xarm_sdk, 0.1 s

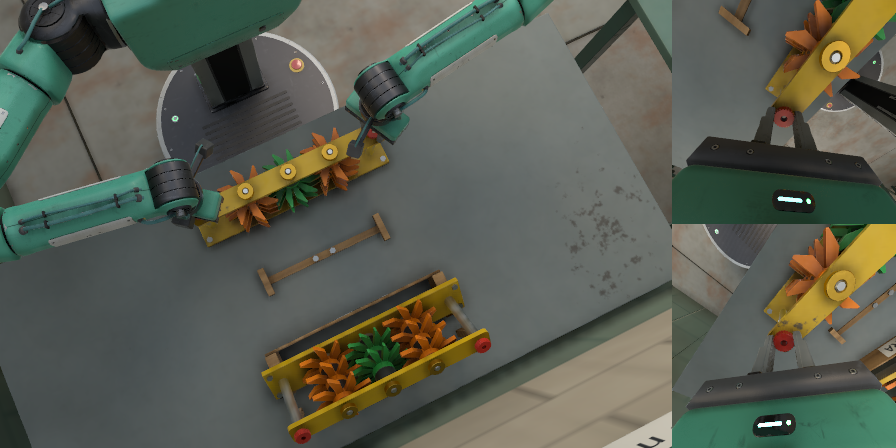R 403 -183 155, 1 1 -100, 61 79 1, 27. L 400 187 157, 1 1 -100, -89 -45 -1, 27. Base. Camera 712 -60 1367, -14 8 -99, 43 90 1
right.set_servo_cartesian([403.4, -183.0, 155.2, 179.3, 0.3, 142.4])
right.set_gripper_position(209)
left.set_servo_cartesian([400.3, 187.0, 157.2, -179.4, 0.1, -63.2])
left.set_gripper_position(209)
base.move(0.0, 0.0, 0.0)

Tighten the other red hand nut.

right.set_servo_cartesian([402.7, -182.8, 154.9, 179.3, 0.3, 142.4])
right.set_gripper_position(0)
left.set_servo_cartesian([399.6, 187.2, 157.8, -179.3, 0.0, -63.2])
left.set_gripper_position(0)
base.move(-0.1, -0.1, 0.0)
